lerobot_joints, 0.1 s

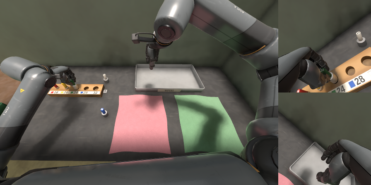R joints 73 64 -42 116 -112 95 -118, 498 -88 1012, 0 0 -100, 100 0 0, 34, tips 17 21 124, 26 72 125, 6 72 125, -15 73 121. L joints 3 53 4 129 42 -81 29, 530 345 885, 8 0 -100, -100 1 -8, 4, tips 17 -36 123, 25 -60 125, 6 -52 124, -13 -51 121. Torso joints 536. Base. Camera 124 -6 1283, 60 -5 -80, -8 -100 0
{"right_j1.pos": 73.1, "right_j2.pos": 64.5, "right_j3.pos": -42.2, "right_j4.pos": 116.3, "right_j5.pos": -111.8, "right_j6.pos": 94.7, "right_j7.pos": -118.4, "right_grip.pos": 35, "right_thumb_x.pos": 16.9, "right_thumb_y.pos": 21.5, "right_thumb_z.pos": 123.7, "right_index_x.pos": 25.8, "right_index_y.pos": 71.8, "right_index_z.pos": 124.6, "right_middle_x.pos": 5.6, "right_middle_y.pos": 72.3, "right_middle_z.pos": 124.6, "right_ring_x.pos": -14.9, "right_ring_y.pos": 72.6, "right_ring_z.pos": 121.2, "left_j1.pos": 3.0, "left_j2.pos": 52.9, "left_j3.pos": 3.7, "left_j4.pos": 128.8, "left_j5.pos": 41.9, "left_j6.pos": -80.8, "left_j7.pos": 28.6, "left_grip.pos": 4, "left_thumb_x.pos": 16.8, "left_thumb_y.pos": -35.6, "left_thumb_z.pos": 123.1, "left_index_x.pos": 24.7, "left_index_y.pos": -59.9, "left_index_z.pos": 125.0, "left_middle_x.pos": 5.6, "left_middle_y.pos": -52.3, "left_middle_z.pos": 124.4, "left_ring_x.pos": -12.9, "left_ring_y.pos": -50.8, "left_ring_z.pos": 120.8, "t1.pos": 535.7, "forward.pos": 0.0, "left.pos": 0.0, "turn_left.pos": 0.0}

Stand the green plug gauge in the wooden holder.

{"right_j1.pos": 73.1, "right_j2.pos": 64.5, "right_j3.pos": -42.2, "right_j4.pos": 116.4, "right_j5.pos": -111.8, "right_j6.pos": 94.7, "right_j7.pos": -118.4, "right_grip.pos": 35, "right_thumb_x.pos": 17.0, "right_thumb_y.pos": 21.2, "right_thumb_z.pos": 123.7, "right_index_x.pos": 25.7, "right_index_y.pos": 71.6, "right_index_z.pos": 124.3, "right_middle_x.pos": 5.6, "right_middle_y.pos": 72.2, "right_middle_z.pos": 124.6, "right_ring_x.pos": -15.1, "right_ring_y.pos": 72.5, "right_ring_z.pos": 121.2, "left_j1.pos": 2.5, "left_j2.pos": 52.5, "left_j3.pos": 3.2, "left_j4.pos": 128.2, "left_j5.pos": 41.2, "left_j6.pos": -79.8, "left_j7.pos": 28.4, "left_grip.pos": 0, "left_thumb_x.pos": 18.7, "left_thumb_y.pos": -49.9, "left_thumb_z.pos": 118.2, "left_index_x.pos": 23.6, "left_index_y.pos": -48.9, "left_index_z.pos": 121.0, "left_middle_x.pos": 5.6, "left_middle_y.pos": -48.8, "left_middle_z.pos": 122.6, "left_ring_x.pos": -13.0, "left_ring_y.pos": -50.8, "left_ring_z.pos": 120.8, "t1.pos": 535.7, "forward.pos": 0.0, "left.pos": 0.0, "turn_left.pos": 0.0}
